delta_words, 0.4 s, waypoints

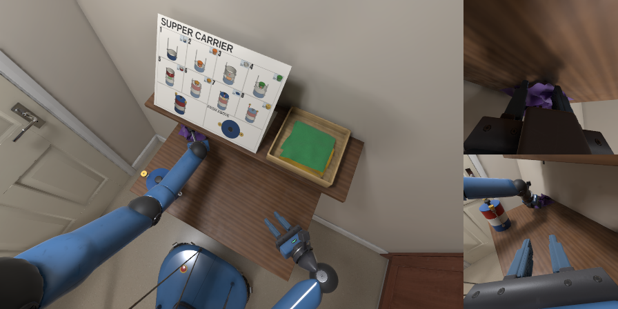R 154 800 104, -51 41 76, 83 0 56, 31. L -145 1009 497, -10 81 57, -98 0 -18, 44. Base. Camera 1037, 2 92 40, 100 -2 0

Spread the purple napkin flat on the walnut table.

R right 0 L left 1 down 11 away 9 B500500500
